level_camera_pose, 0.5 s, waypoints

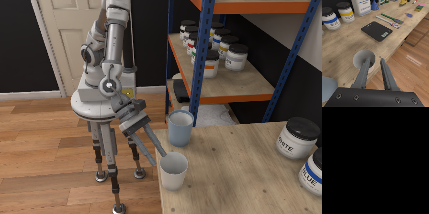R -2 504 409, 57 65 -50, -70 7 -71, 30. Camera 651, 1 61 79, 100 -2 0
R499626352557565450430507429030

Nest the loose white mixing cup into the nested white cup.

R504635348557565450430507429030
